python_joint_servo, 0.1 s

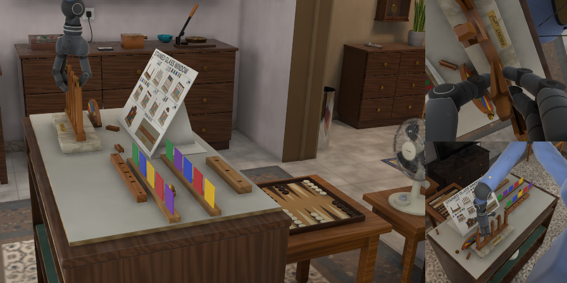R joints 115 15 -112 121 -64 16 43, 565 48 169, -6 1 -100, -87 48 6, 7, tips 0 -16 177, 15 18 178, -15 9 177. Torso joints 686. Base. Camera 349 -1748 610, 36 87 -34, 93 -37 4
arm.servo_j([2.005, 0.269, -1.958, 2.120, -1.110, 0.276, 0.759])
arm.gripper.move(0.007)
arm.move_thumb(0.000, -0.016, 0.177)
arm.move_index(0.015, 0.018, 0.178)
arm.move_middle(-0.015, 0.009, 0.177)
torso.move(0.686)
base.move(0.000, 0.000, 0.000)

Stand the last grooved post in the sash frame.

arm.servo_j([2.000, 0.264, -1.973, 2.120, -1.098, 0.263, 0.760])
arm.gripper.move(0.000)
arm.move_thumb(0.000, -0.013, 0.176)
arm.move_index(0.015, 0.014, 0.177)
arm.move_middle(-0.015, 0.008, 0.177)
